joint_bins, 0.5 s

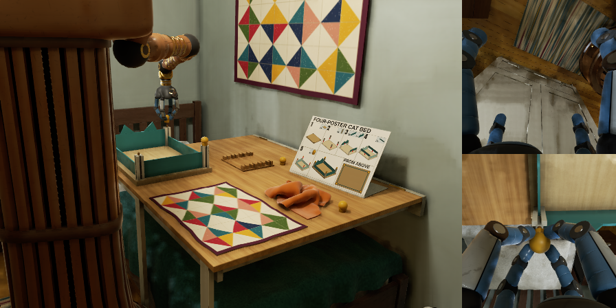R joints 37 93 -113 58 106 -72 -47, 855 -392 193, -1 0 -100, 43 90 0, 29, tips 0 -22 178, 24 0 178, 0 26 178, -24 0 178. L joints -42 48 83 95 -47 -98 43, 664 328 39, 0 0 -100, 0 -100 0, 195, tips 0 110 179, 110 0 179, 0 -110 179, -110 0 179. Torso joints 429. Base. Camera -1393 -290 645, 94 -20 -29, -20 -98 2

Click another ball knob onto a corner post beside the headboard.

126 124 128 124 126 129 127 18 128 128 128 128 128 128 128 128 128 128 128 128 128 128 128 128 128 128 128 255 128 128 128 128 128 128 128 128 128 128 128 128 128 128 128 128
